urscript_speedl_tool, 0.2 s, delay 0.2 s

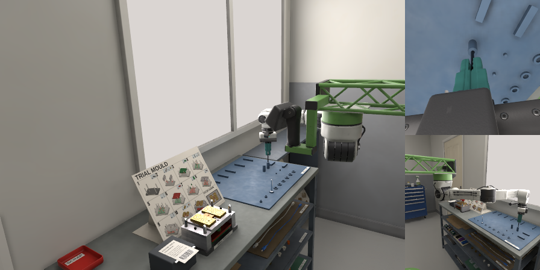R 350 611 1758, 0 100 -1, 99 0 -10, 4. Base. Camera 717, -2 26 96, 100 6 0

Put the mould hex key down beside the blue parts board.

speedl(in_tool([0.000, -0.001, -0.002, 0.00, 0.00, 0.00]), a=5)
rq_move(200)
set_base([0.000, 0.000, 0.00])
